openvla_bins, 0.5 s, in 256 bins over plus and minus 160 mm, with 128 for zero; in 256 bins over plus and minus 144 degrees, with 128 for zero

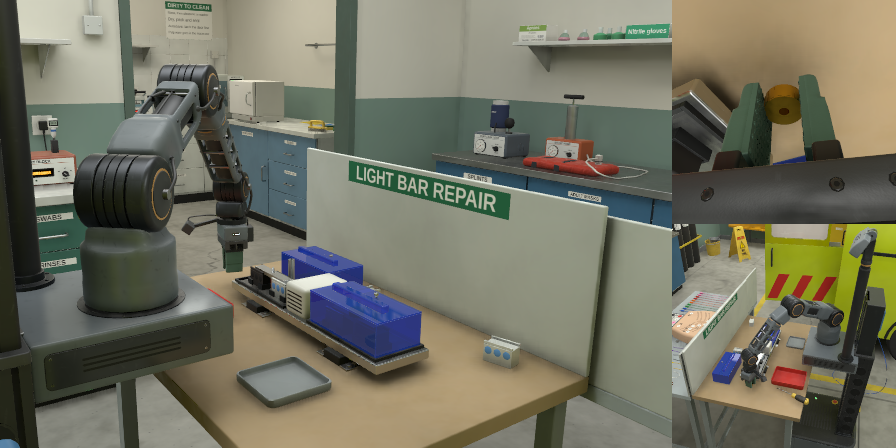R -244 97 1547, -2 97 23, -35 -22 91, 23. Base. Camera 513, 2 -97 -23

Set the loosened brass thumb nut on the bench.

122 153 140 128 136 130 50 128 128 128
